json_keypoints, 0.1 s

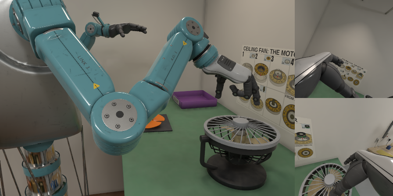R 468 -450 255, 45 14 -88, 30 -95 0, 60, tips 15 -6 125, 15 96 126, 6 43 74. L 460 97 431, 10 -96 -26, -98 -5 -19, 96, tips 15 12 123, 21 -106 124, 4 -106 125. Base. Camera -30 -788 431, 51 81 -30, 84 -54 -2
{"right": {"points": [413.1, -467.0, 360.9, 455.5, -411.7, 255.2, 479.5, -488.4, 255.3], "thumb": [15.1, -5.7, 124.7], "index": [15.2, 96.1, 125.8], "middle": [5.8, 43.4, 74.4]}, "left": {"points": [448.5, 212.1, 462.3, 403.3, 94.1, 419.7, 517.0, 99.6, 441.9], "thumb": [15.1, 11.9, 123.1], "index": [21.2, -105.6, 124.3], "middle": [4.1, -106.1, 125.3]}, "base": [0.0, 0.0, 0.000]}

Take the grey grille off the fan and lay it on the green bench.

{"right": {"points": [421.4, -465.1, 334.8, 464.6, -412.3, 229.1, 487.2, -484.3, 229.3], "thumb": [15.1, -2.7, 124.7], "index": [15.2, 93.1, 125.8], "middle": [5.8, 43.3, 74.9]}, "left": {"points": [448.6, 212.1, 462.3, 403.4, 94.2, 419.7, 517.1, 99.6, 441.9]}}
